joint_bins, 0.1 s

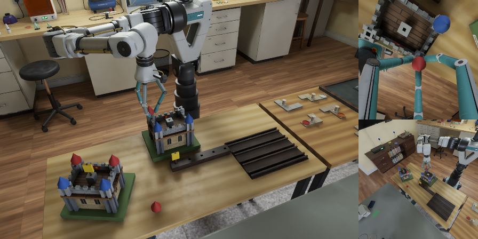R joints 109 90 -94 123 -85 100 -47, 337 -378 154, -2 -2 -100, -17 -99 2, 27, tips 0 -18 199, 17 11 199, -18 11 199. Torso joints 277. Base. Camera 1082 -665 720, -69 38 -61, 51 86 -4

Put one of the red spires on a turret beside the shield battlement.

128 128 128 128 128 128 128 18 128 128 128 128 128 128 128 128 128 128 128 128 128
